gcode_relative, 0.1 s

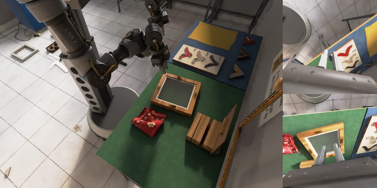R 416 -56 136, 30 2 -96, 15 99 7, 26. L 344 221 151, 22 11 -97, 87 43 25, 16. Base. Camera 479 -649 741, -19 55 -81, 96 26 -5

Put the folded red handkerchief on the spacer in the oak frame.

T1 G91 G1 X-1.2 Y-10.2 Z-1.6 A-0.2 B0.3 C-0.5 S25.6
